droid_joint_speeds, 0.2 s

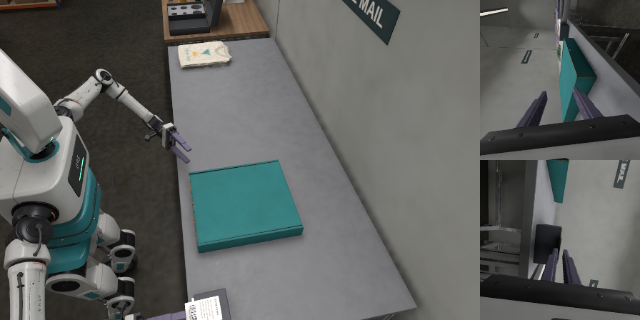R joints 45 82 -121 108 -81 -79 64, 403 -429 76, 100 2 1, -1 0 100, 14. L joints 79 71 -127 92 -143 -50 130, 489 241 120, 52 -85 -10, -20 0 -98, 67. Torso joints 376. Base. Camera 517 -763 1181, 14 65 -75, 98 -20 1

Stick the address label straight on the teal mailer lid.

[0.06, -0.08, 0.10, -0.09, 0.09, 0.14, 0.00, 0.92, 0.00, 0.00, 0.00, 0.00, 0.00, 0.00, 0.00, 0.48, 0.000, 0.000, 0.000, 0.00]
